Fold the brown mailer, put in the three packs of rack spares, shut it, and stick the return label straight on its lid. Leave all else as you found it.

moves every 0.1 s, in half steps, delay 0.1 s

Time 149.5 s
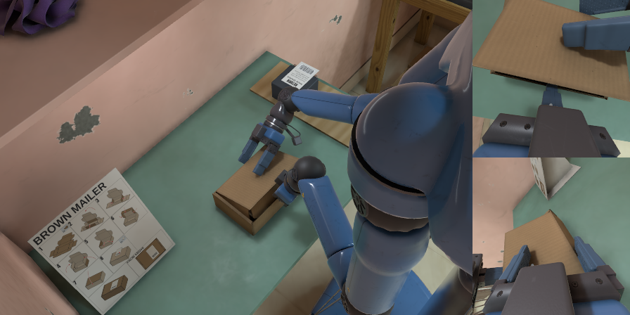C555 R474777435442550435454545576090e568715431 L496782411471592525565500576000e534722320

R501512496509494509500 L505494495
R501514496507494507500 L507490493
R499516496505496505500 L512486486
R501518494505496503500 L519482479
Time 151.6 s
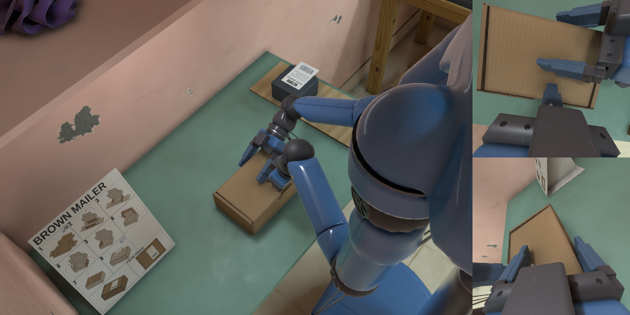C555 R475783433441550437445533577090e568714432 L494781421477595521568501573000e531721332

R522442537503498504500 L502438484
R533422562514494514500 L482410490502500498500
R542410581528490526460 L460396502503500495500
R548404594544484538460 L442392516510504486500
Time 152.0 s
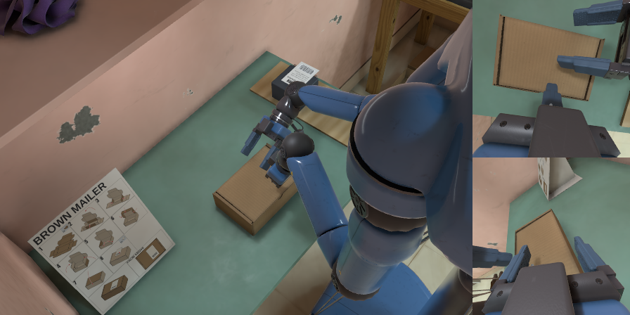C555 R479772441440550438442527577090e574717431 L493770419478595521569500573000e531722331

R547402602555478549460 L431396526520506473500
R546400607558476554500 L425400529526508468500
R545400605559476556461 L423400529526508468500
R547398604561476558500 L425396529526508468500
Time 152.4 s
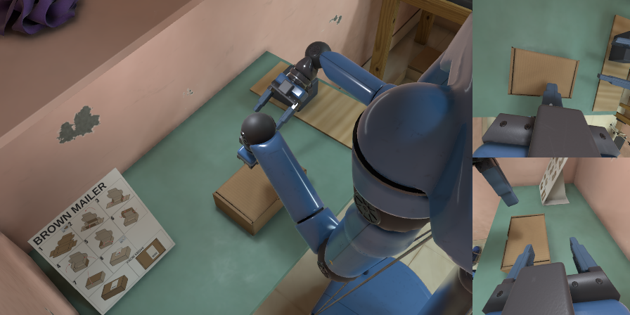C555 R490750463431550448431476569065e581718432 L479746424496594535570478568000e523720341

R549398604561476558500 L429396528526508468500
R549396604561476556500 L429394528525508466500
R549396602560476554500 L429394528525508466500
R549396602561476556500 L427394529526508468500
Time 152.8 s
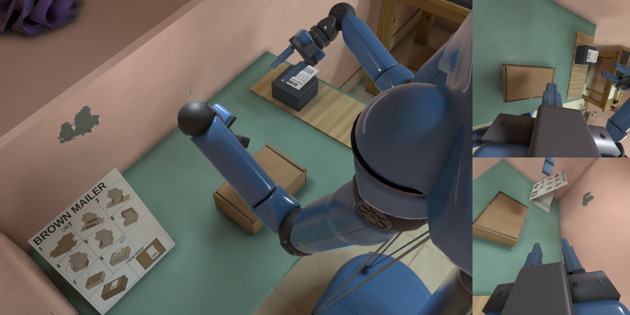C555 R499731483421541455441429538041e583716441 L465726429518585550565452559000e503712352

R548400598558478554500 L429398526526508468500
R545410589546482542500 L437408523522506473500
R539420577530488528500 L446420518519504477500
R533434562514494514500 L460438514510502486500
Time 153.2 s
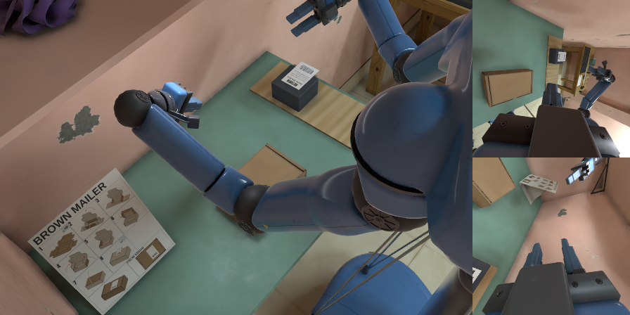C555 R511706507414527456476404488041e584708458 L447701436542565563552425542000e482699359

R525452545505498505500 L471456508
R516474524 L484478504502500500500
R505492505 L496494501
hold
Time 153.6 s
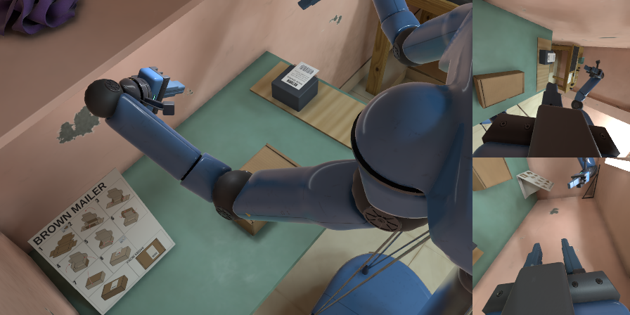C555 R517696518414524455483403481041e585701468 L440691438547559566547420538000e474691361

hold
R500500500
hold
B500497500
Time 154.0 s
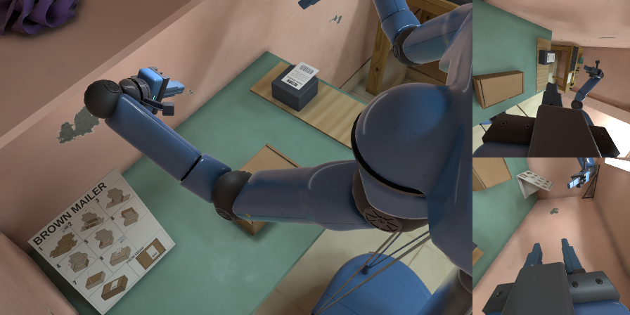C555 R517695518414524455483403481041e585701468 L440691438547559566547420537000e474691361

B500487500
B500474500
B500462500
B499455500
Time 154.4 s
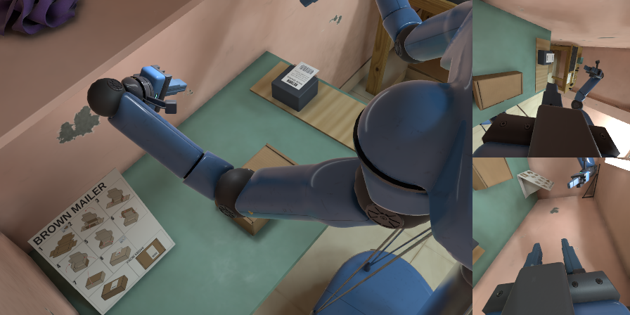C555 R518695519414525455483403481041e588701473 L441691440547558567547420537000e478691365

R510504513 B499453500
B500456500
B500463501
B500474501
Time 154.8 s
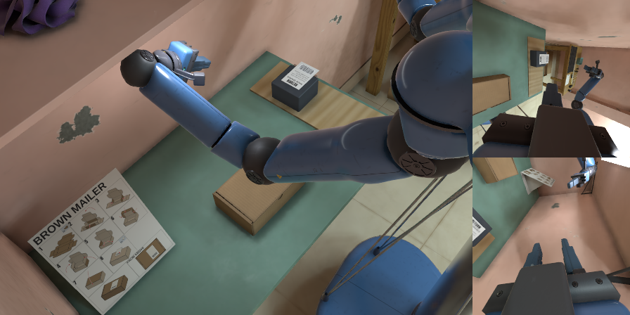C555 R532696537414524455483403481041e600701489 L455691457547559566547420537000e490691382

B500487501
hold
hold
L497500494500500500500
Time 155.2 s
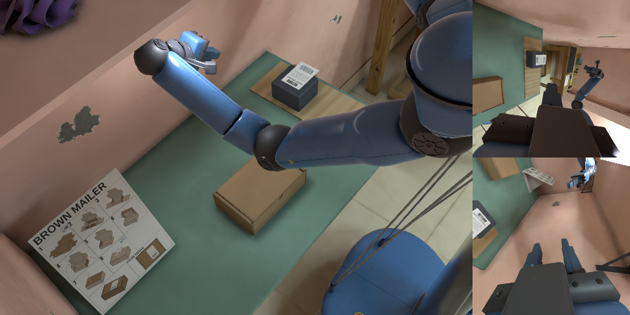C555 R537696545414524455483403481041e604701495 L460691465546559566547420538000e494691387

hold
L505498505
hold
hold
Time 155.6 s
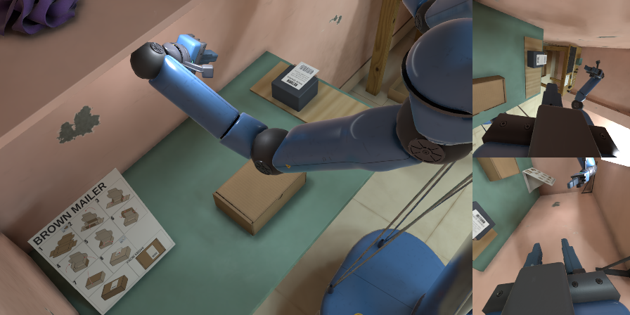C555 R536695543414524455483403481041e604701494 L459691463546559566547420538000e494691387

hold
hold
hold
R500502500 L500502500
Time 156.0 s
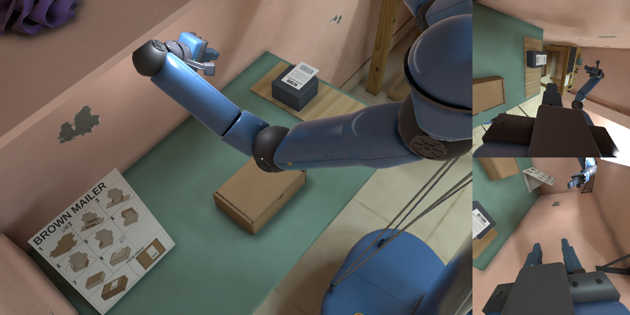C555 R537696544414524455483403481041e604701495 L460691464546559566547420538000e494691387

R502508502e500508500 L502508502e500508500
R502516502e500518500 L502516502e500518500
R502524500e500526500 L502524500e500526500
R500532500e500534500 L500530500e500532500
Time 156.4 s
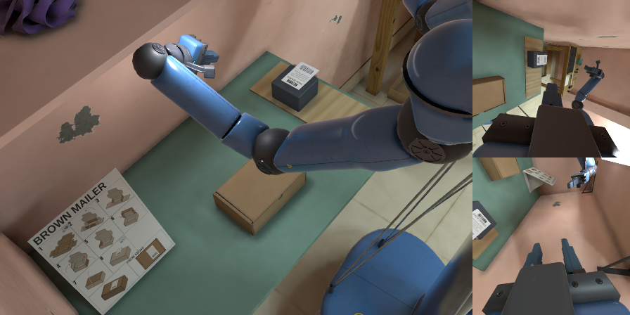C555 R537698544414524455483403481041e604703495 L460693464546559566547420538000e494693387

R498538498e500540500 L500538498e500538500
R500544498e500542500 L500544498e500542500
R500550500e500542498 L500552500e502544498
R500546500e500542500 L500546500e502542500
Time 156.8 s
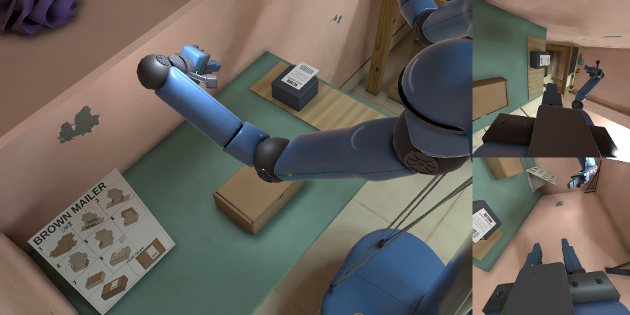C555 R536705544414524455483403481041e604711494 L460700464547559566547420538000e494701387

R500542500e500542500 L500540500e500540500
R502540500e500540500 L500538500e500540500
R502540500e500540500 L500540500e500540500
R500536500e500540500 L500538500e500540500
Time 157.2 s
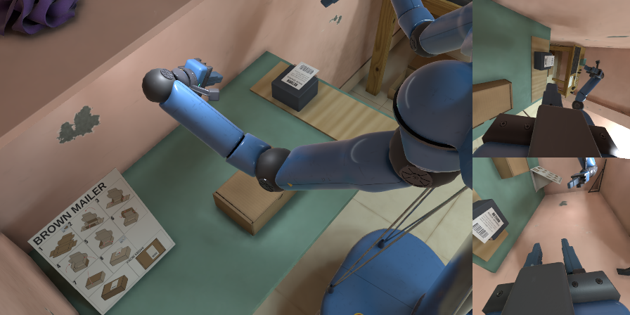C555 R537716544414524455483403481041e604720494 L460712464546559566547420538000e495710387

R500538500e500540500 L500538500e500540500
R500538500e500540500 L502538500e500540500
R500540500e500540500 L502540500e500540500
R500538498e500540500 L500540498e500540500
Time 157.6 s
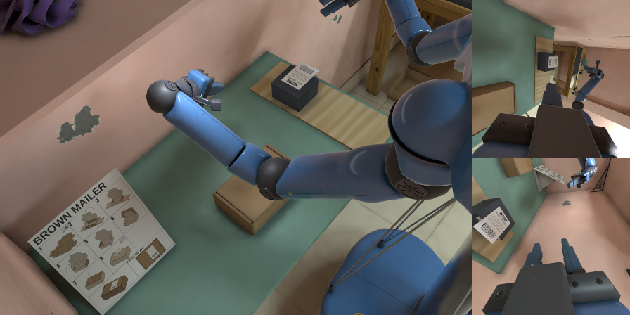C555 R537724544414524455483403481041e604729494 L460720464546559566547420538000e495719387

R500538498e500540500 L500538498e500540500
R500540500e500540500 L500540500e500540500
R502540500e500540500 L500538500e500540500
R502538500e500540500 L500538500e500540500
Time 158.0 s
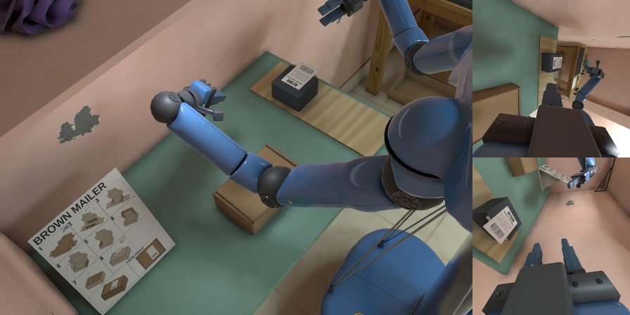C555 R536734544414524455483403481041e604738494 L460730464546559566547420538000e495728387

R500538500e500540500 L500538500e500540500
R500538500e500540500 L500538500e500540500
R500540500e500540500 L500540500e500540500
R500540500e500540500 L502542498e500542500
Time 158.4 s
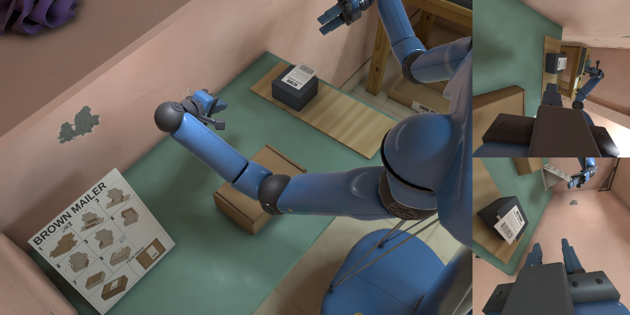C555 R537742544414524455483403481041e604747494 L460737464546559566547420538000e495737387

R500540500e500542500 L502540498e500542500
R500538500e500542500 L500538500e500540500
R502540498e500542500 L500540500e500540500
R502538498e500540500 L500538500e500540500
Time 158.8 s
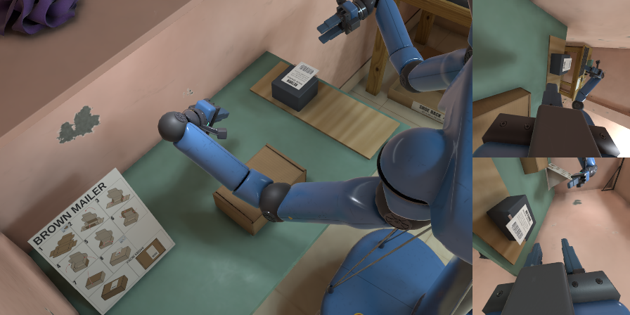C555 R536752544414524455483403481041e604756494 L460748464546559566547420538000e495746387

R500540500e500540500 L500540500e500540500
R500540500e500540500 L500540500e500540500
R500538500e500540500 L500538500e500540500
R500538500e500540500 L500536500e500540500
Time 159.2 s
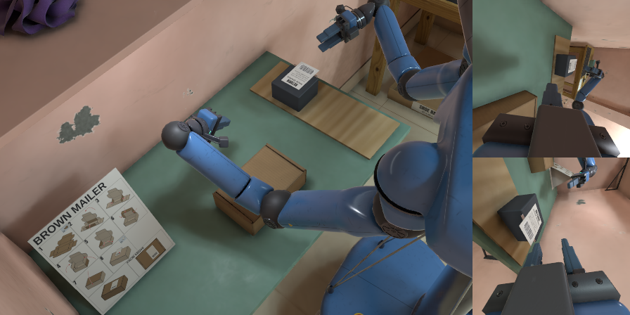C555 R537761544414524455483403481041e604765494 L460757464546559566547420538000e495755387

R500534500e500540502 L502534500e498540500
R500528500e500538502 L502528500e498536502
R500520500e500528502 L500520498e498526500
R502510500e500514500 L500510498e498512500
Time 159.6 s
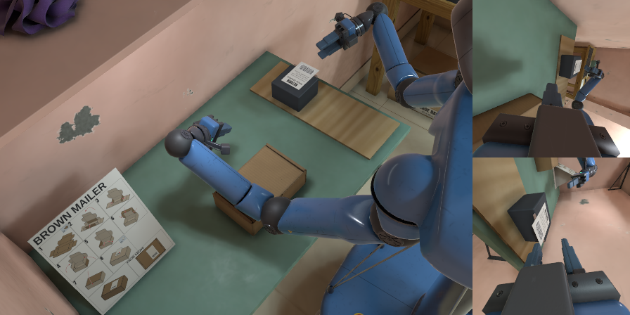C555 R536769544414524455483403481041e604774495 L460764464546559566547420538000e494764387

R502504498
hold
hold
R500500500 L500502500
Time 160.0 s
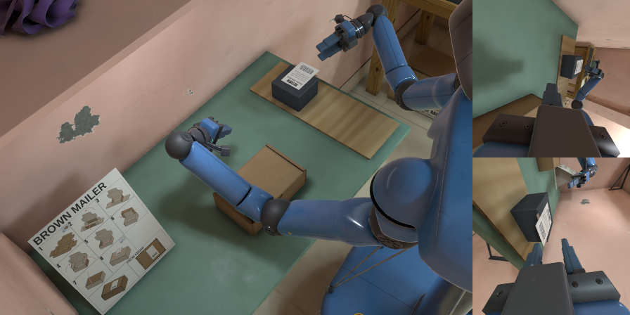C555 R537770544414524455483403481041e604776494 L460765464546559566547420538000e494765387

hold
R495504497
R484518488
R473530478500502500500
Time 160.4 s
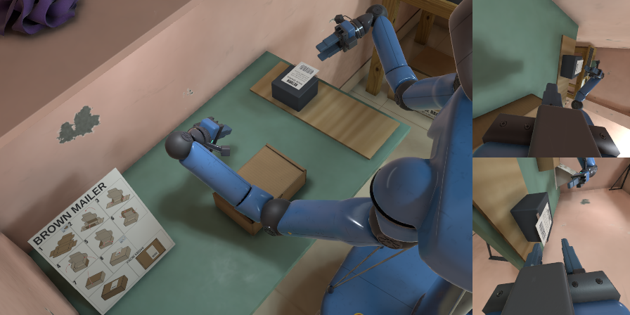C555 R536770543414524455483403481041e604776494 L460766464546559566547420538000e494765387

R464530471
R464526471
R468518474
R477510481
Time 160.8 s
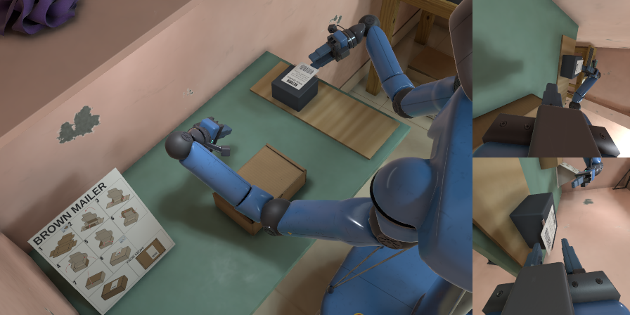C555 R529777538414524456483403481041e602779489 L460766464546559566547420538000e494765387

hold
R498500498
R500500500500500500460
hold
hold
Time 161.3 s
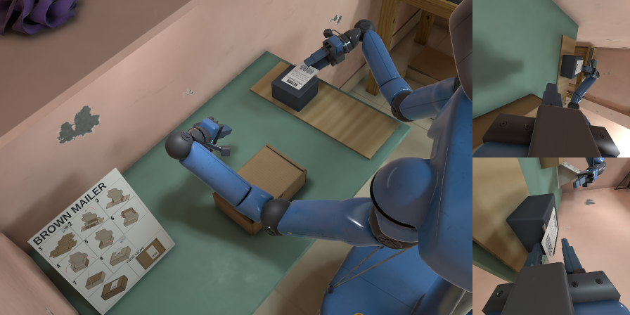C555 R526778536414524456483403481041e601780487 L460766464546559566547420538000e494765387

hold
hold
hold
hold
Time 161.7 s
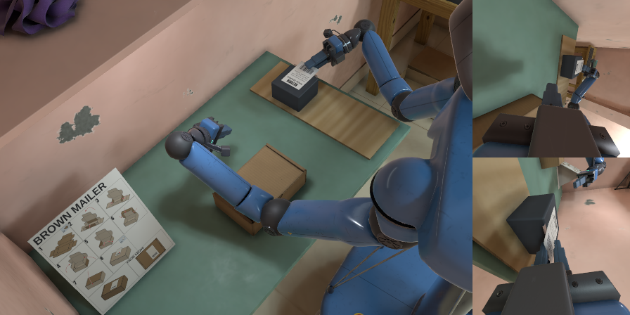C555 R526778536414524456483403481007e601780487 L460766464546559566547420538000e494765387

hold
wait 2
R500494500
R500486500
R500474500
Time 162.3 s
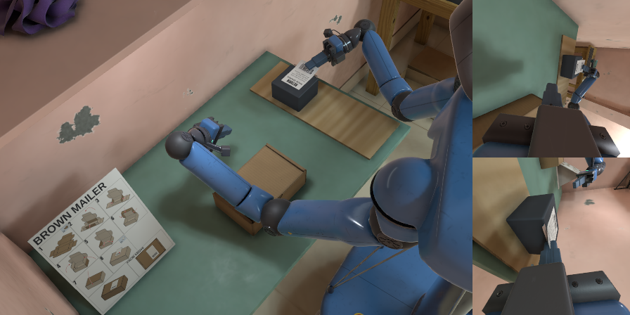C555 R526778536414524456483403481000e601780487 L460766464546559566547420538000e494765387

R500466500
R504456501
R506448503
R509436507
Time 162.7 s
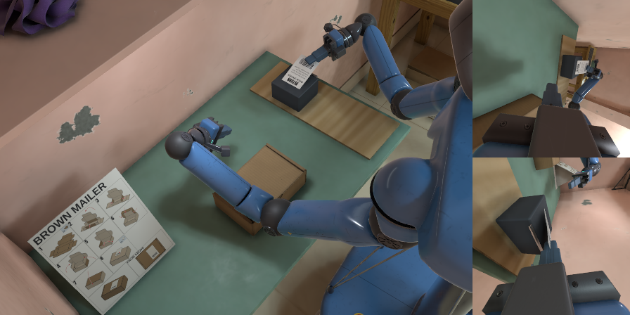C555 R526772536414524456483403481000e600779489 L460766464546559566547420538000e494765387

R509434507
R507458505
hold
hold
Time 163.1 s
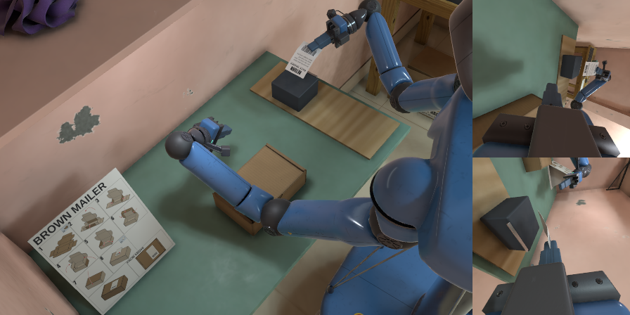C555 R528758537414524456482403481000e600776493 L460766464546559566547420538000e494765387

hold
B497502500
B489508500
B478518500
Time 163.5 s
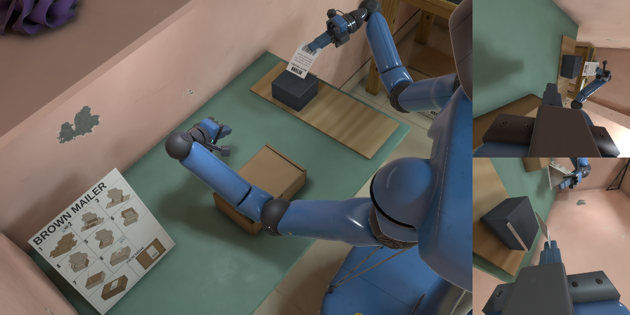C555 R528759537414524456483403481000e600776493 L460766464546559566547420538000e494765387

B467526500
B461531500
B459532500
B461531500
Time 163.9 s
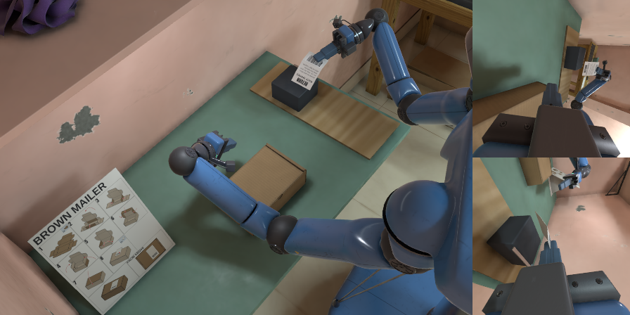C555 R532759521414524456483403481000e605776477 L464766448547559566547420538000e499765371

B468526500
B478518500
B489508500
hold
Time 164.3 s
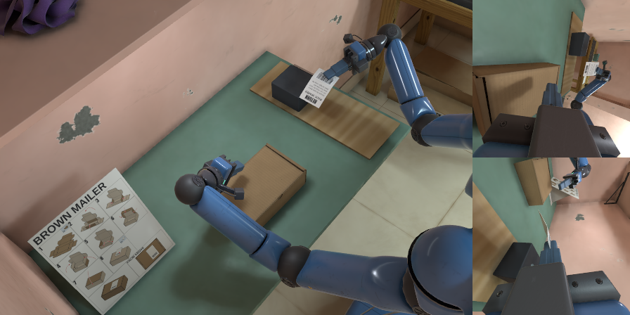C555 R537758502414524456483403481000e609776458 L469765429546559566547420537000e503765353

hold
hold
R500498498
hold
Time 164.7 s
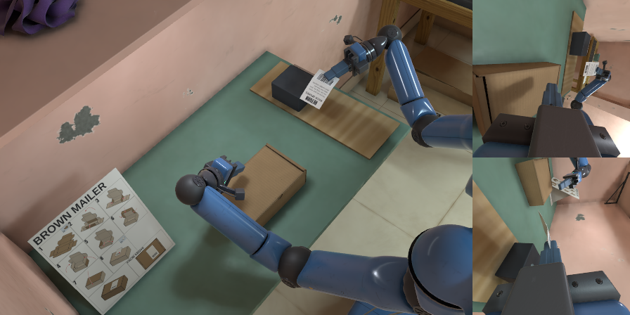C555 R537759503414524456483403481000e610776458 L469766430546559566547420538000e504765353

hold
hold
hold
hold
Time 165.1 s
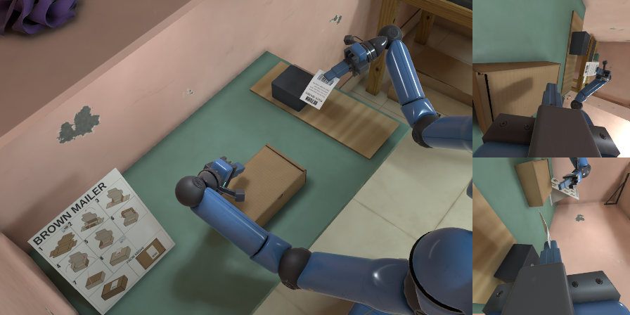C555 R537758502414524456483403481000e610776458 L469766429546559566547420538000e504765352

R497498494
R482490470504506497500
R464486446507512493500
R450484432512528484500
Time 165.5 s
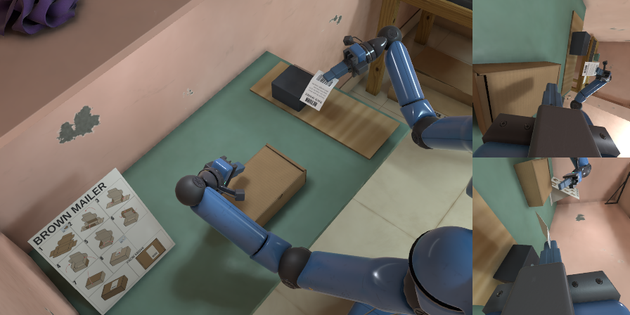C555 R537758501413525456482403481000e609777456 L469766429546559566547420538000e504765352

R443484427517544477500
R443482423519550475500
R445482423518550471500
R445484423514550472500
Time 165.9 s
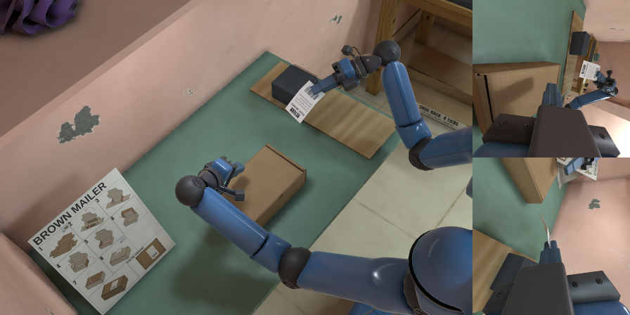C555 R524754484411543487461411478000e604785442 L469766429546559566547420538000e504765352

R447488425509550477500
R449492422505550479500
R444494417502554486500
R441498411501558494500
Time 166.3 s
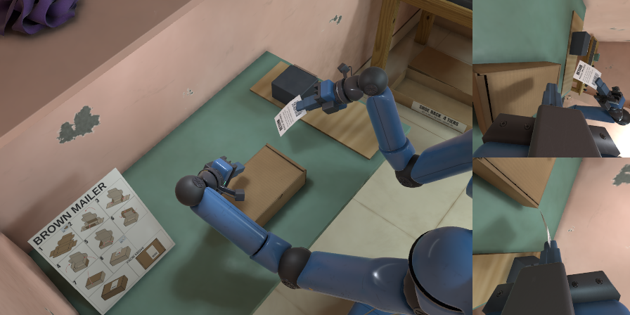C555 R513752469420557519440421489000e591785429 L469766429546559566547420538000e504765352

R440504405500560498500
R438508402500560500500
R442512403500560500500
R447514411500562500500
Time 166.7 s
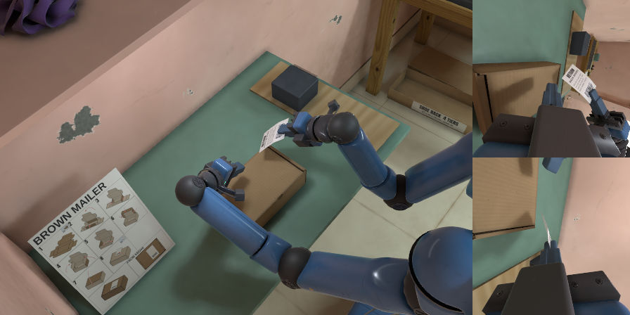C555 R498753446442561554438424520000e578782409 L469766429546559566547420538000e504765352

R457510425502554500500
R469506440502542502500
R483504464500526502500
R494502487
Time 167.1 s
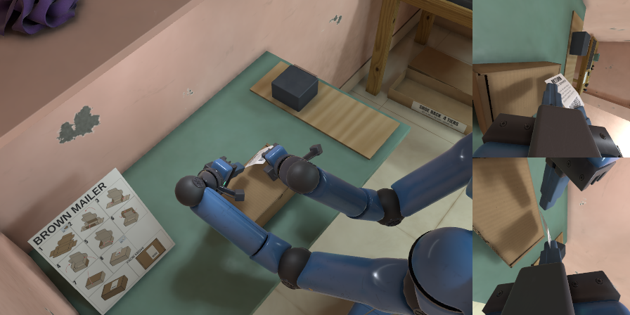C555 R488755429468560573451423542000e566773394 L469766429546559566547420538000e504765352

hold
hold
R502500502500500500500
R500498500
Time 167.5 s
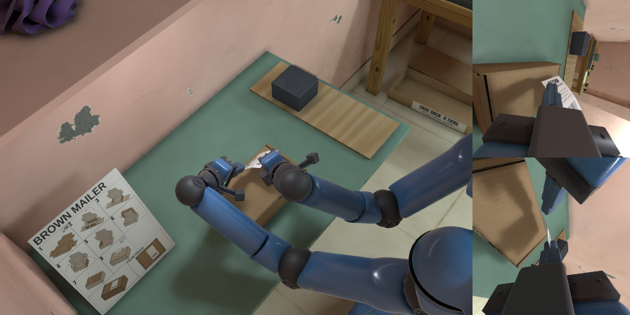C555 R487755427471560574453423544000e565772393 L469766429546559566547420538000e504765352

hold
R498512500 L493500495
R498532500500502500500 L484500486
R500538498 L473502480
